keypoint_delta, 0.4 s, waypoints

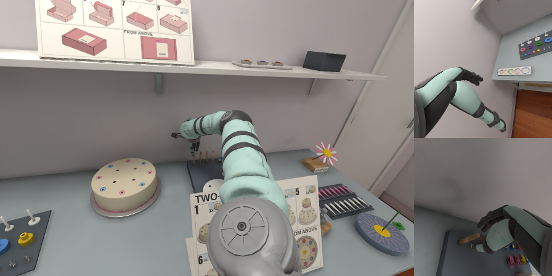R -27 495 749, 0 100 0, 29 0 96, 28, tips 12 19 105, 20 59 105, 5 60 105. L -486 108 -273, 0 100 0, 91 0 -41, 81, tips 13 10 103, 18 -89 104, 3 -90 105. Base. Head -66 27. Camera 616, 4 48 88, 100 -8 0

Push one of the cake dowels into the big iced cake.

R500537500502501504499501495t500500500i500500500m500500500 L500500500500500500500500500 B500500500 E501500
